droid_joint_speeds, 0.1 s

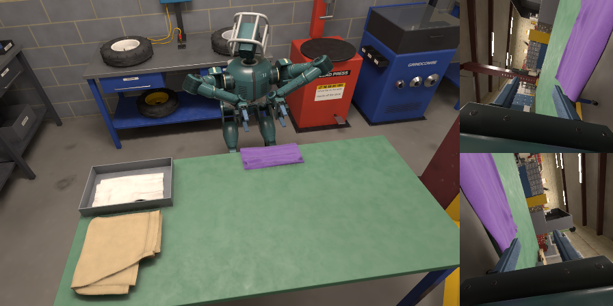R joints 123 26 -126 142 -165 103 36, 460 -112 929, 100 -3 -2, 2 -1 100, 61. L joints 125 22 -127 139 -165 99 38, 466 84 930, 100 -4 -1, 0 1 -100, 62. Torso joints 180. Base. Camera 1589 -351 1823, -72 9 -69, 17 98 -5

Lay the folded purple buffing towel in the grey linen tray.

[-0.01, -0.02, -0.03, -0.01, -0.02, 0.01, 0.03, 0.44, 0.02, -0.02, -0.02, -0.01, 0.02, -0.01, 0.03, 0.44, -0.092, 0.000, 0.000, 0.00]
